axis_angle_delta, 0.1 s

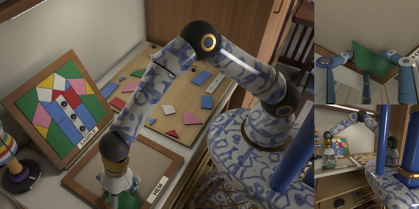R 287 477 30, 4 7 -100, -99 -17 -5, 76, tips 0 -46 146, 40 23 146, -40 23 146. Base. Camera -59 680 845, 46 -51 -73, -75 -66 -1

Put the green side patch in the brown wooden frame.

position: -0.3 0.2 0.0; gripper: 7.7; thumb: 0.0 0.0 0.0; index: 0.0 0.0 0.0; middle: 0.0 0.0 0.0
base: 0.0 0.0 0.0
